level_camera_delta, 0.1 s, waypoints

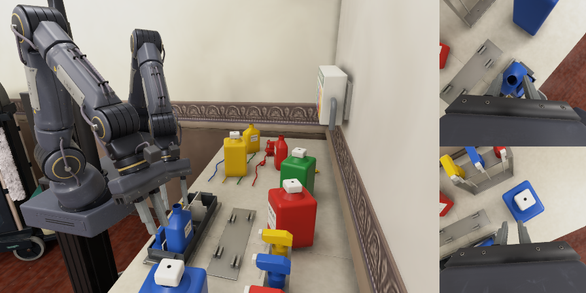R -143 342 464, 30 93 -22, -60 0 -80, 20. L -142 415 657, 13 92 -38, -94 0 -33, 43. Base. Camera 593, -2 35 94, 100 4 0

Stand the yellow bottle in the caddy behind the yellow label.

R500500500500499500500 L503476509500498500500 B500500500
